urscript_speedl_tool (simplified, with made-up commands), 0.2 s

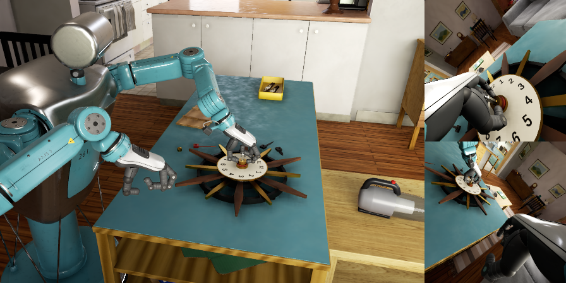R -136 492 673, 0 100 0, 97 0 22, 28, tips 16 17 107, 17 77 107, 6 44 74. L 104 602 994, 0 100 1, -99 0 12, 11, tips 18 -28 106, 18 -64 108, 7 -45 63. Base. Camera 655, 1 47 88, 100 -1 0

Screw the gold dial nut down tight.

right: speedl(in_tool([0.000, 0.000, 0.000, 0.00, 0.00, 0.00]), a=5)
right: rq_move(179)
right: set_thumb([0.000, 0.000, 0.000])
right: set_index([0.000, 0.000, 0.000])
right: set_middle([0.000, 0.000, 0.000])
left: speedl(in_tool([0.003, -0.003, 0.004, -0.03, 0.00, 1.92]), a=5)
left: rq_move(255)
left: set_thumb([0.001, -0.008, -0.003])
left: set_index([0.000, 0.009, -0.004])
left: set_middle([0.000, 0.000, 0.000])
set_base([0.000, 0.000, 0.00])
